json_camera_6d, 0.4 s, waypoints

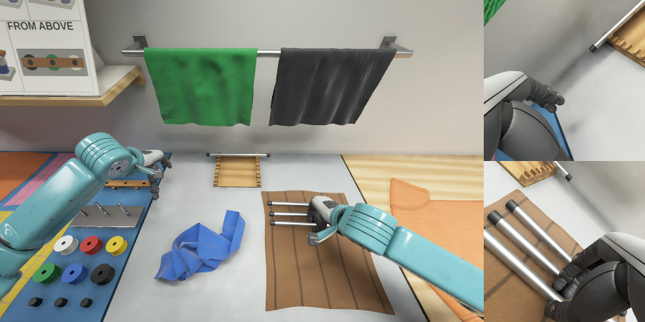R 208 180 541, 0 70 71, 1 -71 70, 15, tips 15 33 124, 20 63 126, 4 62 124. L -240 55 563, 0 71 71, 0 71 -71, 96, tips 15 12 123, 21 -106 124, 4 -106 125. Base. Head 0 45. Camera 1289, 0 -71 -71
{"right": {"position": [0.208, 0.180, 0.541], "rotation": [-1.000, -0.011, 0.005, 0.012, -0.711, 0.703], "gripper": 0.015, "thumb": [0.015, 0.033, 0.124], "index": [0.020, 0.063, 0.126], "middle": [0.004, 0.062, 0.124]}, "left": {"position": [-0.240, 0.055, 0.563], "rotation": [1.000, 0.001, -0.001, -0.001, 0.706, -0.708], "gripper": 0.096, "thumb": [0.015, 0.012, 0.123], "index": [0.021, -0.106, 0.124], "middle": [0.004, -0.106, 0.125]}, "base": [0.000, 0.000, 0.000], "head": [0.001, 0.785]}

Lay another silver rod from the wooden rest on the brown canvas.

{"right": {"position": [0.208, 0.177, 0.539], "rotation": [-1.000, -0.012, 0.005, 0.012, -0.709, 0.705], "gripper": 0.016, "thumb": [0.015, 0.032, 0.125], "index": [0.020, 0.063, 0.126], "middle": [0.004, 0.065, 0.125]}, "left": {"position": [-0.240, 0.055, 0.563], "rotation": [1.000, 0.001, -0.001, -0.001, 0.706, -0.708], "gripper": 0.096, "thumb": [0.015, 0.012, 0.123], "index": [0.021, -0.106, 0.124], "middle": [0.004, -0.106, 0.125]}, "base": [0.000, 0.000, 0.000], "head": [0.003, 0.784]}
